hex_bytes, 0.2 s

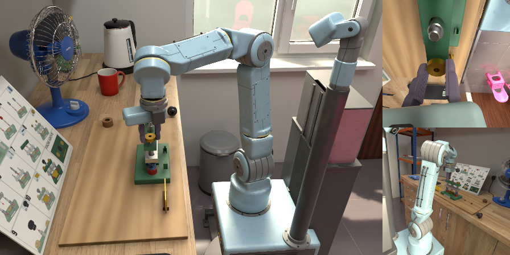R -88 508 743, 0 100 0, 93 0 36, 28. Base. Camera 664, 1 54 84, 100 -1 0

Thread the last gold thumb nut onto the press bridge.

7BB7F080E7FD805D2EBC6800800800
